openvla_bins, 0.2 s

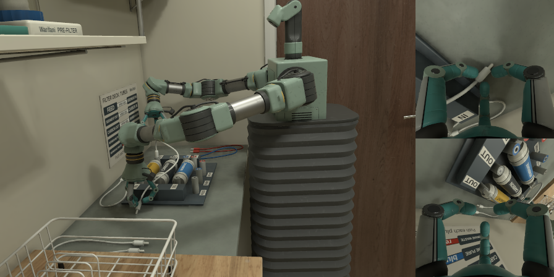R -235 -22 1581, 11 95 -30, -3 -30 -95, 33, tips 0 -24 133, 21 12 133, -21 12 132. L -235 224 1194, 4 98 20, -27 20 -94, 25, tips 0 21 131, 18 -10 131, -17 -10 131. Base. Camera 552, -6 -96 -27

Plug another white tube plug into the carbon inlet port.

128 128 128 128 128 128 59 128 128 128 128 128 128 128 128 128 129 132 133 128 128 128 40 128 127 129 126 129 129 129 129 128 128 128 128
